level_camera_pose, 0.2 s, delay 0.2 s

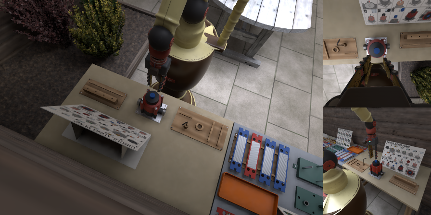R 32 721 452, -1 100 0, -92 -1 39, 40. Base. Camera 1756, 8 91 42, 100 -8 0
R508680363499600500408499539040 B500500500

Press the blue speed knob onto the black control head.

R512674373499600500408499539070
